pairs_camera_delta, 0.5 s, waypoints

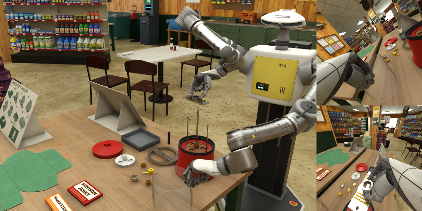R 175 -45 1253, -37 93 -4, -72 -26 64, 19, tips 14 25 134, 16 72 135, 7 49 68, -11 46 60. L 128 297 1032, -34 82 46, 88 45 -15, 0, tips 17 -43 133, 26 -57 135, 7 -56 135, -11 -47 60. Base. Camera 794, 0 -93 -37

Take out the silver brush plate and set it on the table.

R: position x=-11 y=-13 z=+114 rotation rx=-0.1 ry=+7.2 rz=+2.8 grip=-15 thumb thumb_x=+0 thumb_y=+19 thumb_z=-5 index index_x=+2 index_y=-19 index_z=-6 middle middle_x=+0 middle_y=+0 middle_z=+0 ring ring_x=+0 ring_y=-1 ring_z=+1 | L: position x=+0 y=-2 z=+0 rotation rx=+0.0 ry=-0.1 rz=+0.3 thumb thumb_x=-3 thumb_y=-38 thumb_z=-21 index index_x=-6 index_y=+21 index_z=-11 middle middle_x=-2 middle_y=+24 middle_z=-17 ring ring_x=+0 ring_y=+1 ring_z=+0 | base forward=+0 left=+0 turn_left=+0.0
